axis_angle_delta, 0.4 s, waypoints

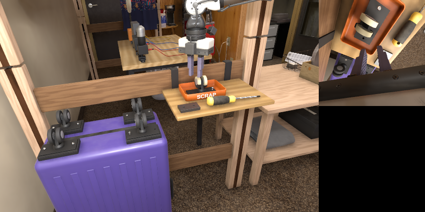R 690 -337 840, 0 0 -100, -95 31 0, 24. Base. Camera 568 364 1101, 32 -82 -48, -94 -32 -7

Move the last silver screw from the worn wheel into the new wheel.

position: -5.5 -5.7 0.3; rotation: 0.00 0.02 -1.00 40.4
base: 0.0 0.0 0.0
